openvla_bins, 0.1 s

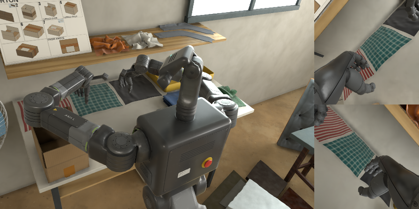R -174 -92 1467, -10 80 60, -68 -49 54, 48, tips 15 16 125, 21 78 126, 4 80 125, -13 78 121, -27 79 109. L -368 -35 1357, -10 80 59, 35 59 -73, 48, tips 15 -14 124, 21 -74 125, 4 -79 125, -12 -78 121, -27 -84 110. Base. Camera 1805, 10 -80 -60

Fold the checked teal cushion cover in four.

124 131 137 128 127 127 110 128 127 128 128 128 128 128 127 128 128 128 128 128 128 128 124 131 137 127 129 128 101 128 128 128 128 130 128 128 128 128 128 128 128 128 127 128 128 128 128
